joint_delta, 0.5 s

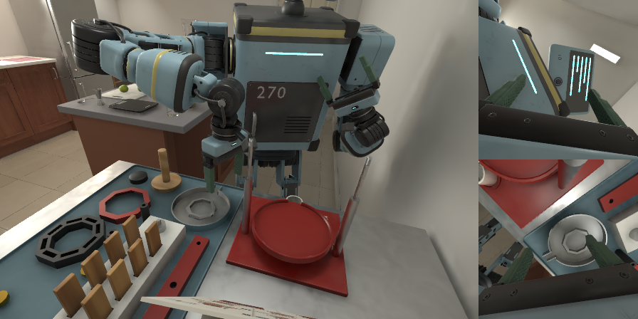R joints 113 48 -111 126 89 -76 29, 355 -205 994, -1 -2 -100, 73 -68 0, 94. L joints -2 12 -10 140 -32 62 -137, 193 113 1234, -18 -58 79, 57 59 56, 110. Torso joints 502. Base. Camera 850 -213 1337, -86 7 -50, 7 100 3

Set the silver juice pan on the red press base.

R491536432476460479279500 L501500500501500499501500 B500500500
